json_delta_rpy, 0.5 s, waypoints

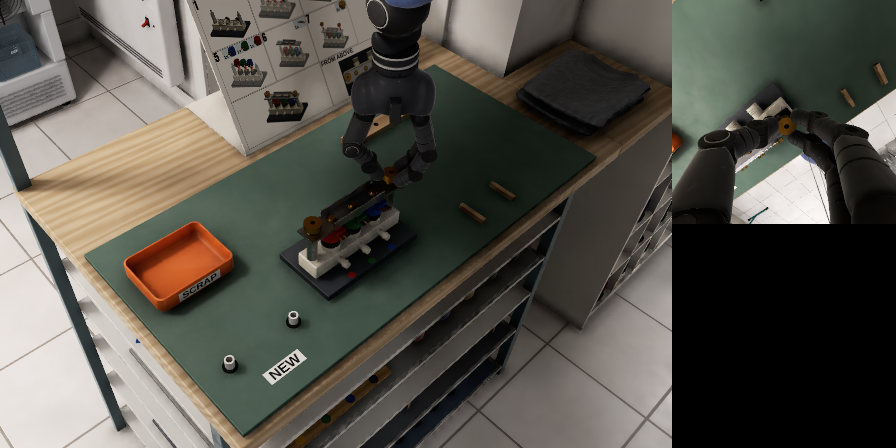R 718 -92 127, -4 -4 -100, -74 -67 5, 12, tips 0 -18 176, 15 17 177, -15 16 177. Base. Camera 298 534 785, 44 -54 -72, -75 -66 4

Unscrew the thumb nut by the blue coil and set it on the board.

{"arm": {"position": {"x": -1.2, "y": 0.9, "z": 0.9}, "rotation": {"roll": 0.4, "pitch": -0.1, "yaw": 58.4}, "grip": 0.00, "thumb": {"thumb_x": 0.0, "thumb_y": 17.2, "thumb_z": -7.5}, "index": {"index_x": 0.0, "index_y": -12.9, "index_z": -5.1}, "middle": {"middle_x": 0.0, "middle_y": -11.6, "middle_z": -4.1}}, "base": {"forward": 0.0, "left": -0.1, "turn_left": 0.0}}
